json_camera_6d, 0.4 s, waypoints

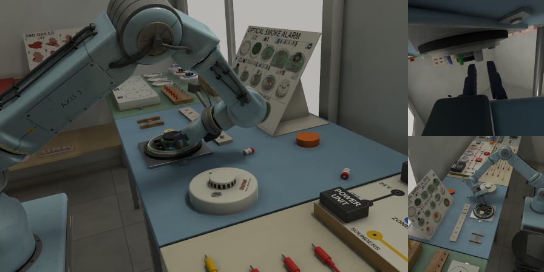R -55 -7 882, -77 31 55, -42 40 -81, 19. Base. Camera 384, -9 -92 -38
{"arm": {"position": [-0.055, -0.007, 0.882], "rotation": [0.475, 0.863, 0.173, -0.424, 0.397, -0.814], "gripper": 0.019}, "base": [0.000, 0.000, 0.000]}

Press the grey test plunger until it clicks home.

{"arm": {"position": [-0.062, -0.008, 0.878], "rotation": [0.764, 0.640, -0.076, -0.411, 0.393, -0.823], "gripper": 0.019}, "base": [0.000, 0.000, 0.000]}
